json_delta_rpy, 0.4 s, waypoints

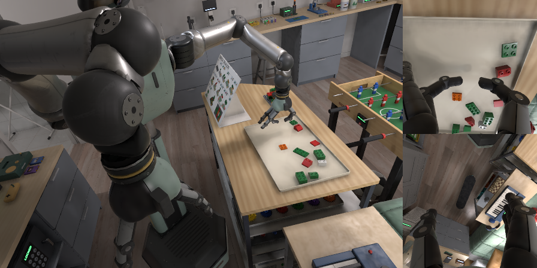R 632 -263 1284, 0 0 -100, 0 100 0, 126, tips 0 -75 145, 23 74 147, 0 74 147, -23 74 147. L 323 574 865, 0 -1 -100, 59 80 -1, 27, tips 0 24 129, 23 -102 129, 0 -20 130, -23 -103 129. Base. Camera 870 -324 1631, -65 47 -60, 68 71 -17

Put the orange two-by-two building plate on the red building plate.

{"right": {"position": {"x": 0.1, "y": 0.0, "z": 0.0}, "rotation": {"roll": 0.1, "pitch": -0.1, "yaw": 0.0}}, "left": {"position": {"x": 71.7, "y": -95.0, "z": -19.7}, "rotation": {"roll": 0.4, "pitch": -0.2, "yaw": -1.2}, "grip": 0.22, "thumb": {"thumb_x": 0.0, "thumb_y": -1.1, "thumb_z": 0.5}, "index": {"index_x": 0.0, "index_y": -1.2, "index_z": -0.9}, "middle": {"middle_x": 0.0, "middle_y": -1.2, "middle_z": 0.6}, "ring": {"ring_x": 0.0, "ring_y": -1.1, "ring_z": -1.3}}}
